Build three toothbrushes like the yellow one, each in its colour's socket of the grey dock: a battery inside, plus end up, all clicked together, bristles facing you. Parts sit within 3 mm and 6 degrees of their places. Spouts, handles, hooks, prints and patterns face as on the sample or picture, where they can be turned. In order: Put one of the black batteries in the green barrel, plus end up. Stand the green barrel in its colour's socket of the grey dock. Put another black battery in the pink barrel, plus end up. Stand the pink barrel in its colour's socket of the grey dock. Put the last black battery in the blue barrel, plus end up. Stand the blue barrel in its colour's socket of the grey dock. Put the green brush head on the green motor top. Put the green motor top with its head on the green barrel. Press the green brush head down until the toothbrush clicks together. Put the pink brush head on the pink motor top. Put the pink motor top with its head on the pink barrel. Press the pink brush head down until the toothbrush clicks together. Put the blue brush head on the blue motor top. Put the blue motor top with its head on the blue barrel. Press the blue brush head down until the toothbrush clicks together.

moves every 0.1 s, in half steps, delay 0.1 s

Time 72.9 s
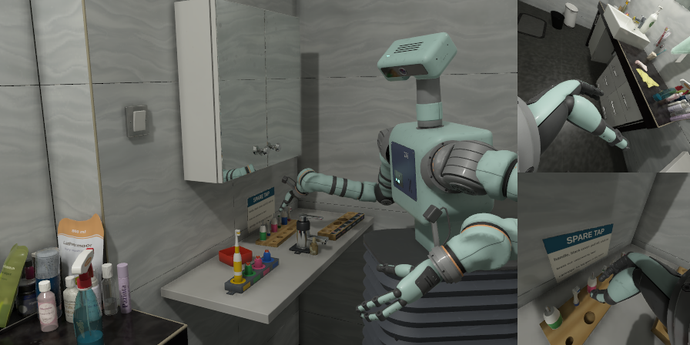C511 R521630717442581511520501598010t513523605i513556605m505536562e615604674 L546591445435537566550455574081t513510603i518411604m503411605e660562443

R523546586502520500500e493496505
R521544573502518500500e489496505
R515534554502512500500
R508520533500508500500
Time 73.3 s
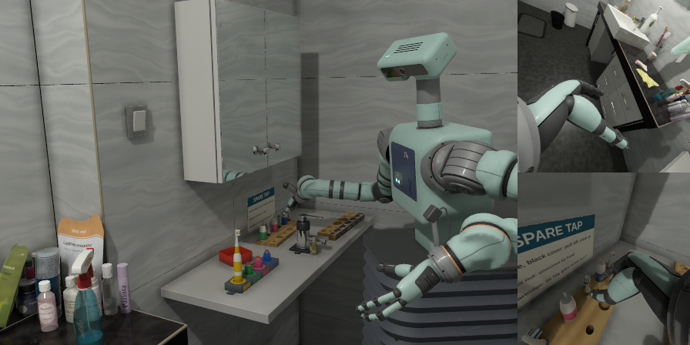C511 R525639732443580518530500595010t513523605i513556605m505536562e613603676 L546591445435537566550455574081t513510603i518411604m503411605e660562443

R504510513500504500500
hold
hold
R500498500
R500500500
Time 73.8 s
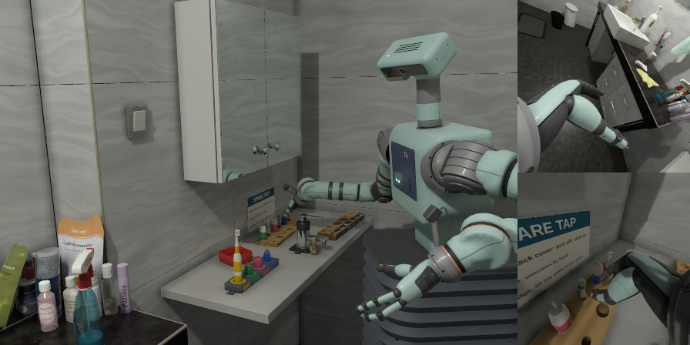C511 R526640733443580519531500595010t513523605i513556605m505536562e613603676 L546591445435537566550455574081t513510603i518411604m503411605e660562443

R496512499
R490524501
R479534505
R473540509
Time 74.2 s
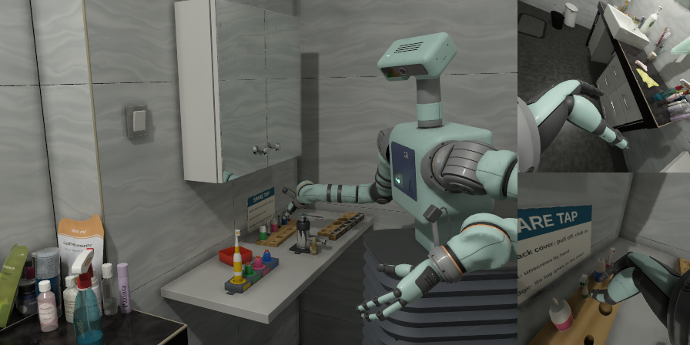C511 R523645733443580519531500595010t513523605i513556605m505536562e609604675 L546591445435537566550455574081t513510603i518411604m503411605e660562443

R473530507
R477514505
R488502502
R498498502
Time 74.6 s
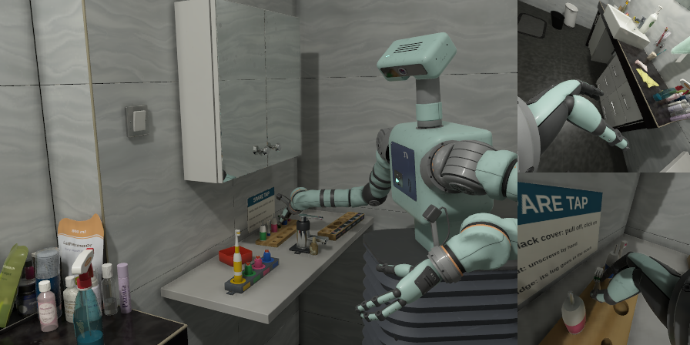C511 R518650735443580519531500595010t513523605i513556605m505536562e603605674 L546591445435537566550455574081t513510603i518411604m503411605e660562443

hold
Rt500506500i500496500
hold
Rt500506500i500496500
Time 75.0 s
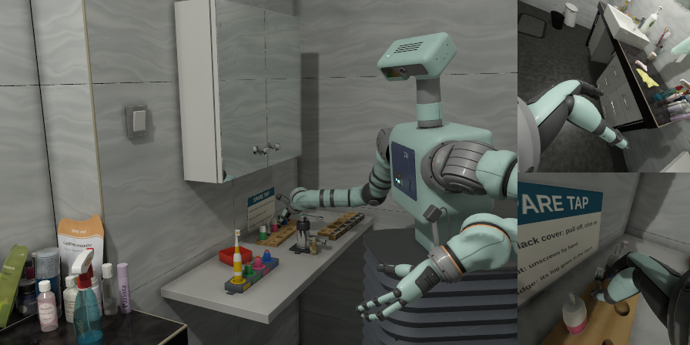C511 R519650735443580519531500595005t513527605i513553605m505536562e603605674 L546591445435537566550455574081t513510603i518411604m503411605e660562443

Rt500506500i500495500
Rt499505500
Rt500504500i501495500
Rt500505498i500496499
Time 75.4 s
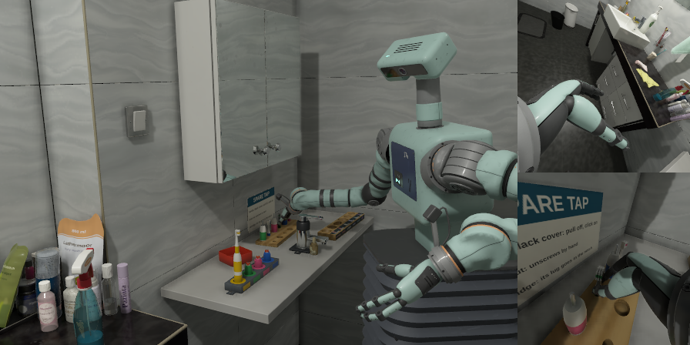C511 R519649735443580519531500595000t513531605i513550606m505536562e603605674 L546591445435537566550455574081t513510603i518411604m503411605e660562443

Rt501509496i501492497m500500498
Rt501513495i502488495m500500497
hold
Rt501513496m500500497
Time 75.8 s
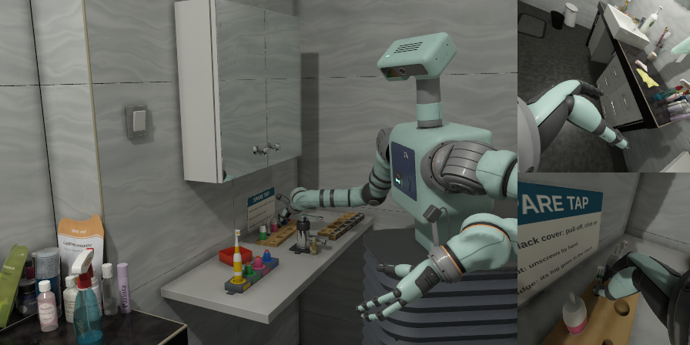C511 R519649735443580519531500595000t513532604i513549605m506536560e603605674 L546591445435537566550455574081t513510603i518411604m503411605e660562443

Rm500500497
Rt501513495
Rm500500497
hold
R500490500
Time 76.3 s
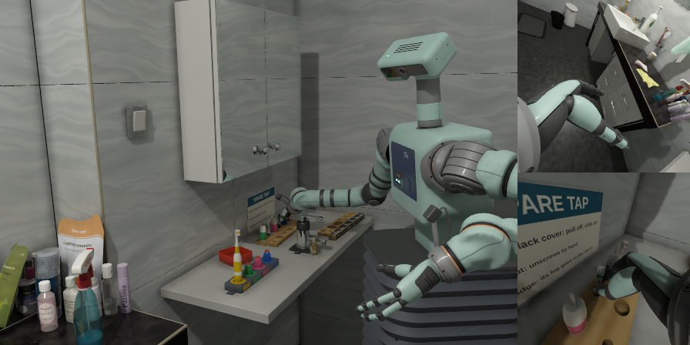C511 R519649735443580519531500595000t513532604i513549605m506537556e603605674 L546591445435537566550455574081t513510603i518411604m503411605e660562443

R500476500i502488496m500500498
R503458496e511490511
R506438487500498500500e521486513
R508424471500494500500t502512496m500501499e529490510
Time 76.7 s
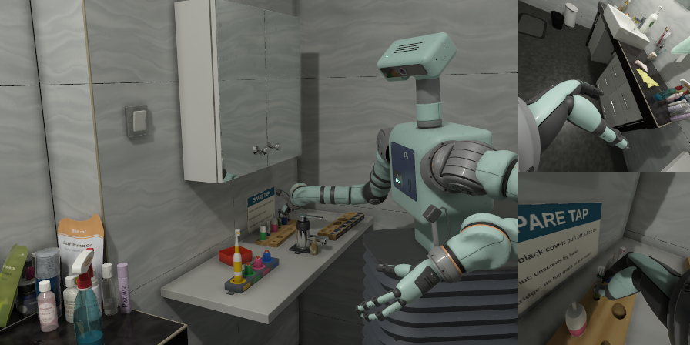C511 R519641733443580518531500595000t513532604i513549605m506537554e606603676 L546591445435537566550455574081t513510603i518411604m503411605e660562443

R510416453500490500500e533492506
R499422433500490500500
R478436419500496500500
R461458412
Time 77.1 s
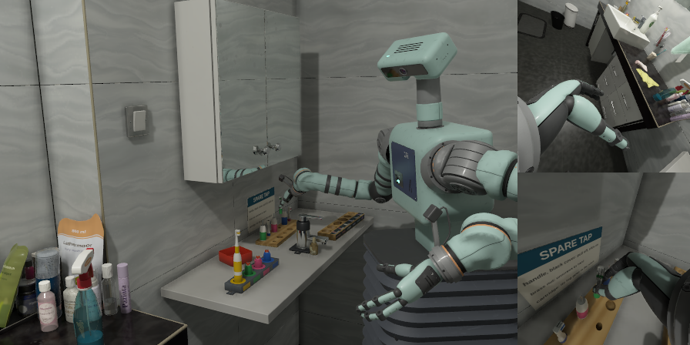C511 R518625720442580516526500597000t513532604i513549605m506538553e609604675 L547591445434537566550455574081t513510603i518411604m503411605e660562443

R447474408500498500500e447528471
R438486415500500500500e436524467
R434494431500508500500e419524459
R444502450498510500500e426518462
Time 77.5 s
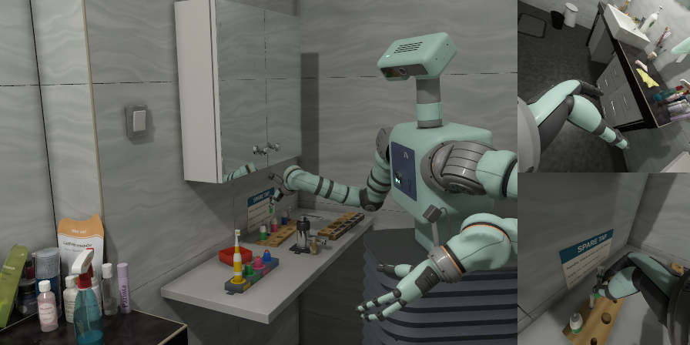C511 R504622701443580518529500596000t513532604i513549605m506538553e595610667 L546591445435537566550455574081t513510603i518411604m503411605e660562443

R463510471498508500500
R483510488500504500500
R496504497500502500500
hold
